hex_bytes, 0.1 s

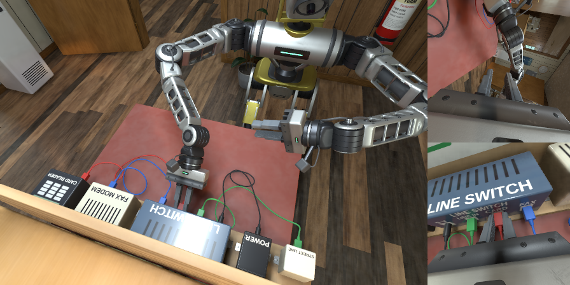R -117 646 228, -23 64 -73, -95 1 31, 17. L 103 490 385, -85 34 40, -31 -94 15, 27. Base. Camera 702, -3 82 57, 100 4 0

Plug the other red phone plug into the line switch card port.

7FD7FF7FD800800800BD1800800800800800800C1A800800800
